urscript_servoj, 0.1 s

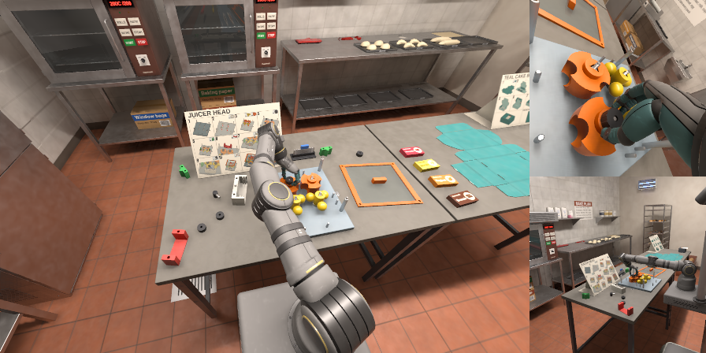R joints -21 81 -71 39 38 106 121, 547 -70 93, 0 0 -100, -77 -64 0, 33, tips 12 17 104, 17 62 105, 3 62 105. Torso joints 591. Base. Head -12 47. Camera 18 143 713, 67 -14 -73, -20 -98 0
servoj([-0.3666, 1.4101, -1.2431, 0.6882, 0.6703, 1.8479, 2.1055])
rq_move(152)
set_thumb([0.012, 0.017, 0.104])
set_index([0.017, 0.062, 0.105])
set_middle([0.003, 0.062, 0.105])
set_torso([0.591])
set_base([0.000, 0.000, 0.0000])
set_head([-0.2016, 0.8194])

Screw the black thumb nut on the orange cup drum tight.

servoj([-0.4305, 1.3946, -1.2537, 0.7850, 0.6434, 1.7736, 2.0129])
rq_move(147)
set_thumb([0.012, 0.016, 0.104])
set_index([0.017, 0.063, 0.105])
set_middle([0.003, 0.063, 0.105])
set_base([0.000, 0.000, 0.0001])
